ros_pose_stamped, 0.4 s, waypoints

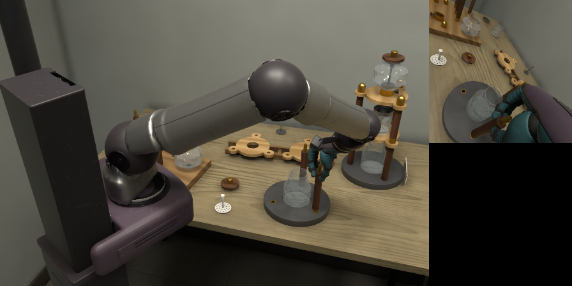R 517 -168 151, -1 1 -100, 35 94 1, 12, tips 14 32 124, 24 58 125, 6 60 125, -10 44 56, -22 42 51. Base. Camera -327 -701 848, 56 64 -52, 74 -68 -3
pose: {position: {x: 0.5169, y: -0.1679, z: 0.1514}, orientation: {x: -0.178, y: -0.984, z: -0.005, w: 0.007}}
gripper: {position: 0.0117}
thumb: {thumb_x: 0.0145, thumb_y: 0.0324, thumb_z: 0.1239}
index: {index_x: 0.0240, index_y: 0.0580, index_z: 0.1253}
middle: {middle_x: 0.0065, middle_y: 0.0602, middle_z: 0.1252}
ring: {ring_x: -0.0101, ring_y: 0.0435, ring_z: 0.0558}
little: {little_x: -0.0221, little_y: 0.0422, little_z: 0.0510}
base: {forward: 0.0000, left: 0.0000, turn_left: 0.000}

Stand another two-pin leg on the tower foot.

pose: {position: {x: 0.5165, y: -0.1675, z: 0.1397}, orientation: {x: -0.178, y: -0.984, z: -0.005, w: 0.007}}
gripper: {position: 0.0000}
thumb: {thumb_x: 0.0157, thumb_y: 0.0477, thumb_z: 0.1189}
index: {index_x: 0.0225, index_y: 0.0514, index_z: 0.1232}
middle: {middle_x: 0.0060, middle_y: 0.0516, middle_z: 0.1212}
ring: {ring_x: -0.0104, ring_y: 0.0428, ring_z: 0.0560}
little: {little_x: -0.0216, little_y: 0.0417, little_z: 0.0510}
